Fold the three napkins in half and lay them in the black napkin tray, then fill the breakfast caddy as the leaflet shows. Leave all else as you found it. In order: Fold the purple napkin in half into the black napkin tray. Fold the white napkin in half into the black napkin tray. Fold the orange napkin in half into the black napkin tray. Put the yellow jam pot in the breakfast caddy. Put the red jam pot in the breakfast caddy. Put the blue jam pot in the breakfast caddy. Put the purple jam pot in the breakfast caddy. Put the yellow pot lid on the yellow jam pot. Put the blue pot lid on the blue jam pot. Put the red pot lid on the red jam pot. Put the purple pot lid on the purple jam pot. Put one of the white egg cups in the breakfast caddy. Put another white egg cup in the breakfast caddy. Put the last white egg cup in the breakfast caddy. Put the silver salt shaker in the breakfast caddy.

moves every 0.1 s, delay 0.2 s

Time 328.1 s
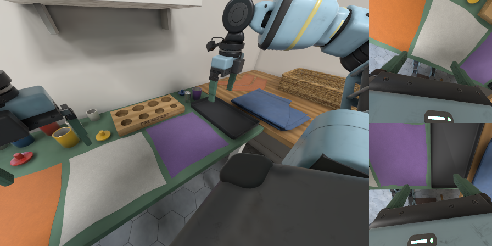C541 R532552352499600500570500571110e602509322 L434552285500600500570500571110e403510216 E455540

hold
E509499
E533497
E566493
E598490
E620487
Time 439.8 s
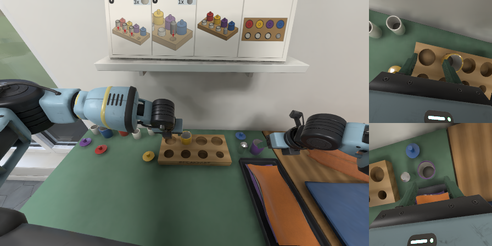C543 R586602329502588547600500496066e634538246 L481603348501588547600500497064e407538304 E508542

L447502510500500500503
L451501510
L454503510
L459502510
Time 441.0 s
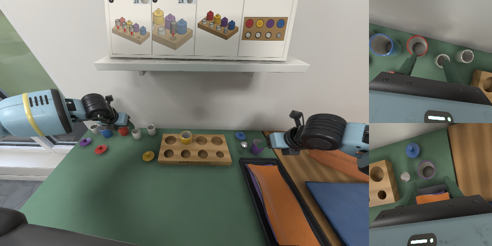C543 R586603329502588547600500496066e634538246 L423607363501589546600500497067e373541281 E508542

L494500503
hold
hold
hold
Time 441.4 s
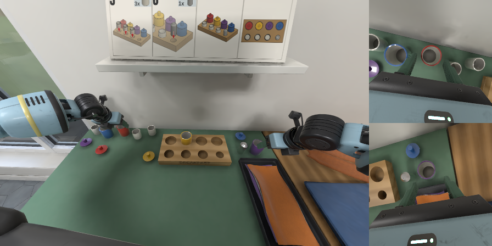C543 R586603330502588547600500496066e634538246 L415609367502588547600500497067e371542280 E508542

hold
L500505503
L500511505
L500513506
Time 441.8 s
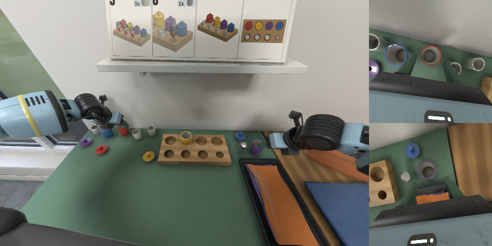C543 R586603330502588547600500496066e634538246 L415609367501588547600500497067e371542280 E508542

L500512506
L501512506
L500511506
L500507504
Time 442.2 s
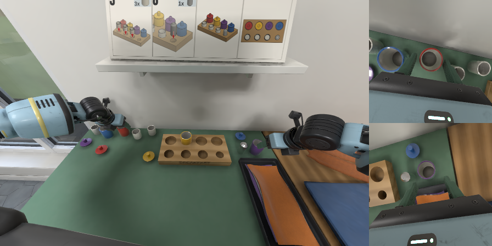C543 R586603330502588547600500496066e634538246 L416615370502588547600500497067e373544283 E508542

hold
hold
hold
L500500500500500500493
hold
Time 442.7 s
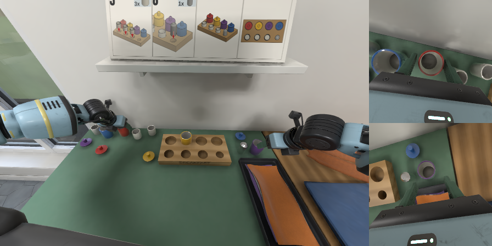C543 R586603330502588547600500496066e634538246 L416617371501588547600500497067e375545284 E508542

hold
L500500500500500500493
hold
L500500500500500501493
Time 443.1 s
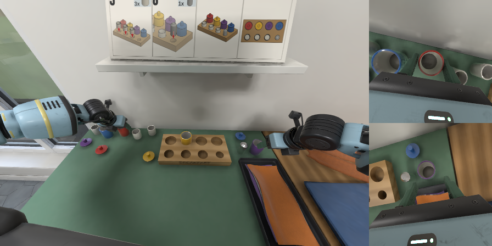C543 R586603330502588547600500496066e634538246 L416617371502588547600500497053e375545284 E508542

hold
hold
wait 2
L500493499
L500487498
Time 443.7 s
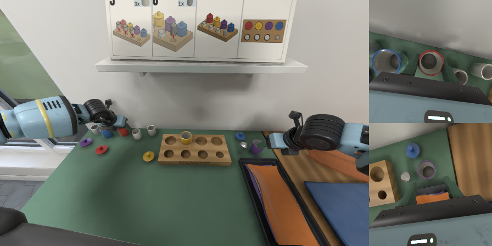C543 R586603330502588547600500496066e634538246 L416617371501588547600500497053e375545284 E508542

L500484497
L500485495
L502486492
L505487488
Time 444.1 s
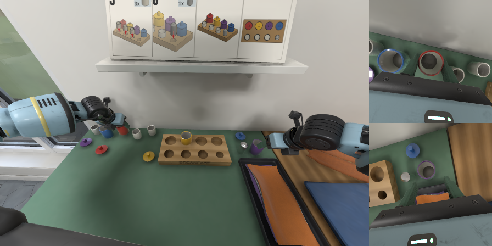C543 R586603330502588547600500496066e634538246 L416613370501588547600501497053e374544283 E508542

L510487483
L513488479
L516491480
L519494482e499494499
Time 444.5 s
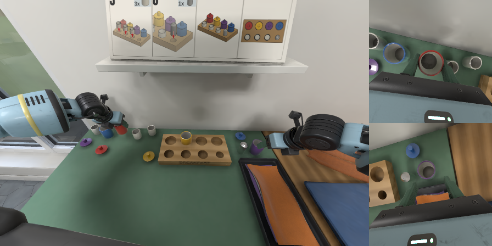C543 R586603330502588547600500496066e634538246 L418607365501588547600501497053e371542280 E508542

L525497486
L531498489
L540498491
L547500491
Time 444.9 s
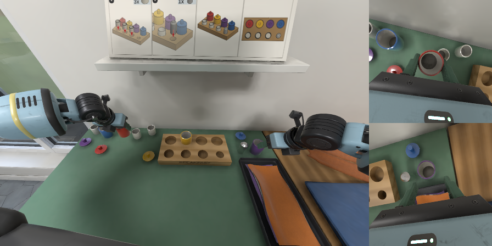C543 R586602329502588547600500496066e634538246 L426603356501588547600501497053e371539279 E508542

L551499492500500499500e528496526
L552499493e533495527
L547499495e532496524
L542499497
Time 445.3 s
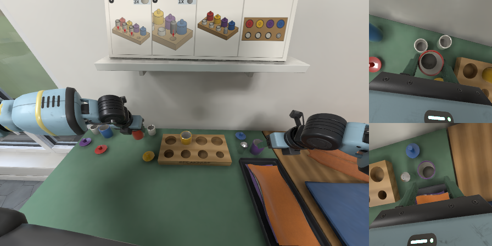C543 R586602329502588547600500496066e634538246 L446603352501588547600500498053e381538289 E508542

L534501497
L530501498
L526502499
L525502500
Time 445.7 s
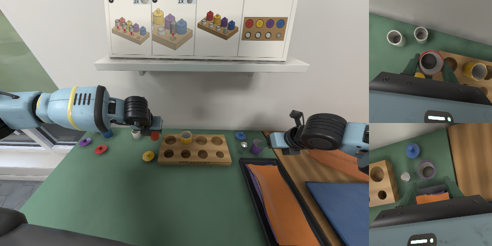C543 R586602329502588547600500496066e634538246 L465603351501588547600500498053e394537298 E508542

L523503500
L520504500
L517505500
L514504500
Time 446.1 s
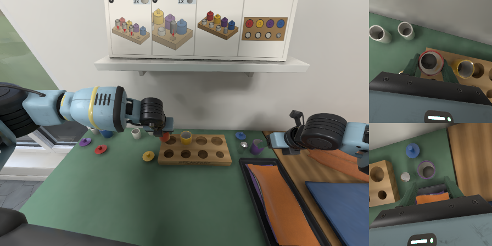C543 R586602329502588547600500496066e634538246 L476604351501588547600500498053e404538303 E508542

L508502500
hold
hold
hold
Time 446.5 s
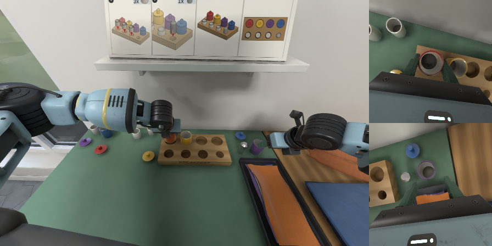C543 R586602329502588547600500496066e634538246 L482606351501588547600500498053e409539305 E508542

L500501500
hold
L500501500
L500502500
L500503500
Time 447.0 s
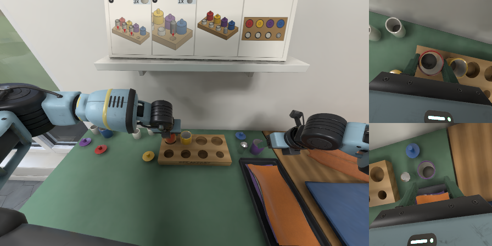C543 R586602329502588547600500496066e634538246 L482606351501588547600500498053e409539305 E508542

L500504500
L500506500
L500508500
L500509500
